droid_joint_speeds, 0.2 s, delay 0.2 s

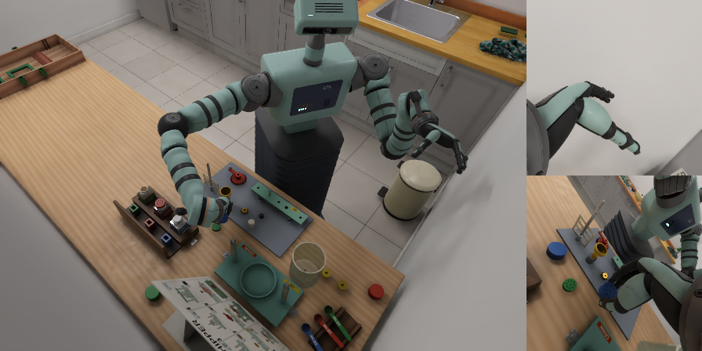R joints 64 87 -65 82 -99 129 8, 387 -435 1017, 1 1 -100, -73 69 0, 28, tips 13 19 104, 18 59 105, 3 59 106. L joints 65 7 -4 111 28 -96 125, 589 59 1339, 68 -72 -13, -74 -67 -11, 81, tips 13 10 103, 18 -89 104, 3 -89 105. Torso joints 284. Base. Camera 930 -497 1896, -59 21 -78, 31 95 2

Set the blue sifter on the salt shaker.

[0.26, 0.24, -0.55, -0.17, -0.66, 0.39, -1.44, 0.84, 0.000, 0.000, 0.000, 0.000, 0.000, 0.000, 0.000, 0.000, 0.000, 0.00, 0.00, 0.00, 0.00, 0.00, 0.00, 0.00, 0.00, 0.000, 0.000, 0.000, 0.000, 0.000, 0.000, 0.000, 0.000, 0.000, 0.000, 0.000, 0.000, 0.00]
